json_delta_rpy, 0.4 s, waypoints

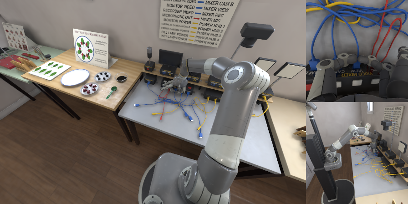R 683 170 22, 1 16 -99, 3 99 16, 0, tips 0 -11 158, 30 118 162, 0 12 159, -30 118 163. Base. Head 16 52. Camera 10 177 701, 59 17 -79, 28 -96 0

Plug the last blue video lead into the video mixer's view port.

{"arm": {"position": {"x": -1.9, "y": 3.3, "z": -0.1}, "rotation": {"roll": 0.0, "pitch": 0.1, "yaw": 0.6}, "thumb": {"thumb_x": 0.0, "thumb_y": 4.3, "thumb_z": -3.0}, "index": {"index_x": 0.0, "index_y": -1.0, "index_z": 1.0}, "middle": {"middle_x": 0.0, "middle_y": -5.2, "middle_z": -2.0}, "ring": {"ring_x": 0.0, "ring_y": 2.0, "ring_z": -2.0}}, "base": {"forward": 0.2, "left": 0.0, "turn_left": 0.0}, "head": {"pan": 0.1, "tilt": 0.0}}
